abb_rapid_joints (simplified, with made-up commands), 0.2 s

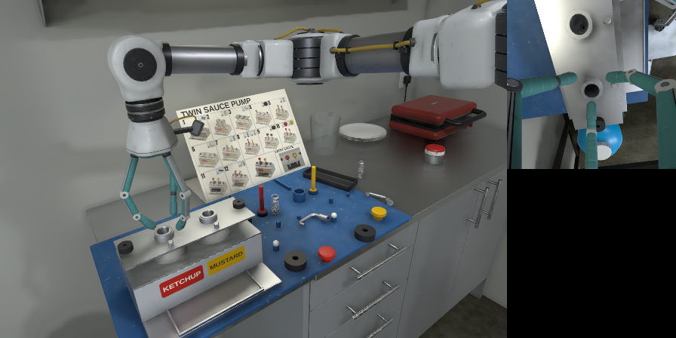R joints 77 57 -71 85 -98 97 124, 557 -326 174, 0 0 -100, 13 99 0, 46, tips 0 -29 199, 26 15 200, -25 15 199. Torso joints 498. Base. Camera 381 203 525, 1 -90 -43, -100 2 -6
MoveAbsJ [76.5,57.1,-71.2,85.0,-98.1,96.5,123.7], v10, fine, tool0;
g_MoveTo 46.0;
Set_thumb [0.0,-29.4,199.1];
Set_index [25.7,14.7,199.8];
Set_middle [-25.4,14.6,199.3];
Set_torso [498.0];
Set_base [0.0,0.0,0.0];

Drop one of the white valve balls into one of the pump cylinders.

MoveAbsJ [75.0,65.1,-70.2,93.7,-96.0,96.4,120.6], v300, fine, tool0;
Set_thumb [0.0,-29.5,199.1];
Set_index [25.8,14.6,199.7];
Set_middle [-24.9,14.7,199.2];
Set_base [0.1,0.0,0.0];
